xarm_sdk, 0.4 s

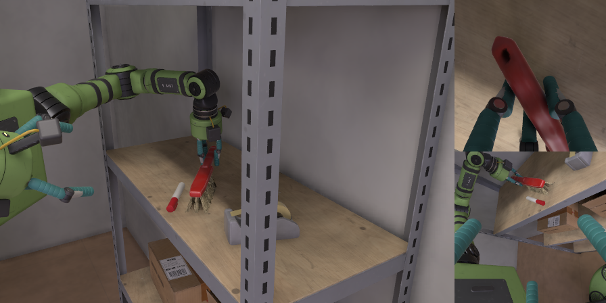R 322 -57 235, 18 91 -38, 86 -34 -39, 102. L 371 477 48, -3 22 -98, 99 14 0, 32. Camera 689 -530 462, -24 91 -34, 97 25 0
right.set_servo_cartesian([322.2, -56.7, 235.4, -134.9, -56.9, 28.5])
right.set_gripper_position(849)
left.set_servo_cartesian([370.5, 477.4, 48.3, 180.0, -12.6, 97.9])
left.set_gripper_position(266)

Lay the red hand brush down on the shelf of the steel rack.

right.set_servo_cartesian([322.1, -56.9, 235.5, -134.8, -56.9, 28.5])
left.set_servo_cartesian([370.6, 477.4, 48.3, 180.0, -13.0, 97.9])
left.set_gripper_position(584)
